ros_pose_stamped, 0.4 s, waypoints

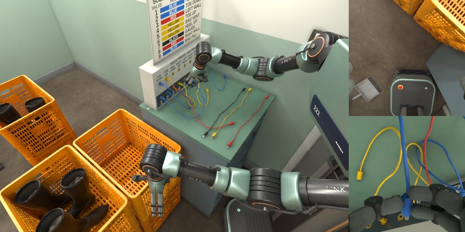R 486 -505 157, 11 -28 -96, 86 51 -5, 6, tips 0 -13 130, 12 9 131, -12 11 132. L 616 83 86, 0 0 -100, 0 -100 0, 126, tips 0 75 145, 12 -74 147, -12 -74 147. Base. Camera 528 388 823, 6 -69 -72, -100 -7 -2
right_pose: {position: {x: 0.4857, y: -0.5048, z: 0.1568}, orientation: {x: 0.484, y: 0.862, z: -0.095, w: 0.116}}
right_gripper: {position: 0.0058}
right_thumb: {thumb_x: 0.0000, thumb_y: -0.0127, thumb_z: 0.1298}
right_index: {index_x: 0.0115, index_y: 0.0092, index_z: 0.1306}
right_middle: {middle_x: -0.0115, middle_y: 0.0113, middle_z: 0.1317}
left_pose: {position: {x: 0.6156, y: 0.0829, z: 0.0861}, orientation: {x: -1.000, y: -0.001, z: 0.001, w: 0.001}}
left_gripper: {position: 0.1261}
left_thumb: {thumb_x: 0.0000, thumb_y: 0.0751, thumb_z: 0.1454}
left_index: {index_x: 0.0115, index_y: -0.0741, index_z: 0.1465}
left_middle: {middle_x: -0.0115, middle_y: -0.0741, middle_z: 0.1465}
base: {forward: 0.0000, left: 0.0000, turn_left: 0.000}

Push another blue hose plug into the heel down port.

right_pose: {position: {x: 0.5568, y: -0.5312, z: 0.1734}, orientation: {x: 0.316, y: 0.937, z: -0.045, w: 0.139}}
right_gripper: {position: 0.0000}
right_thumb: {thumb_x: 0.0000, thumb_y: 0.0070, thumb_z: 0.1153}
right_index: {index_x: 0.0115, index_y: -0.0064, index_z: 0.1207}
right_middle: {middle_x: -0.0115, middle_y: -0.0071, middle_z: 0.1203}
left_pose: {position: {x: 0.6152, y: 0.0830, z: 0.0863}, orientation: {x: -1.000, y: -0.001, z: 0.001, w: 0.001}}
